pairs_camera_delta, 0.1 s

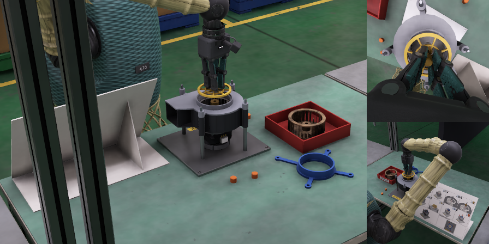R 90 -117 1778, 4 87 49, -77 33 -54, 13. Base. Camera 987, -4 -87 -49

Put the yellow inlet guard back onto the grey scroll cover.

position x=+1 y=+3 z=+2 grip=-6
